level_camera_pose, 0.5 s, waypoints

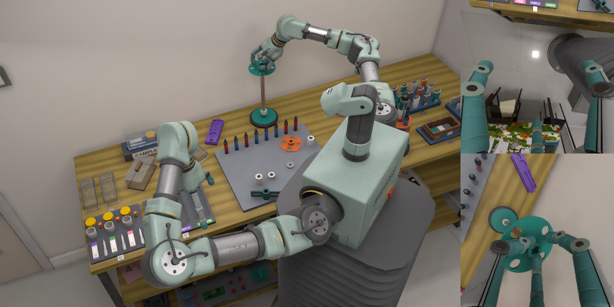R 29 1122 1538, -47 85 24, -25 -39 89, 29, tips 0 -12 146, 20 11 147, -28 15 147. L -181 966 739, 0 100 0, 58 0 81, 142, tips 0 82 147, 71 -41 147, -71 -41 147. Base. Camera 1429, -6 73 68, 100 8 0
R507780634453585524475461589029t500500500i500500500m500500500 L455741435500600500558500581142t500500500i500500500m500500500 B500500500

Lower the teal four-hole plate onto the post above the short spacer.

R507830634453584527475458587014t500503499i500501500m505496498
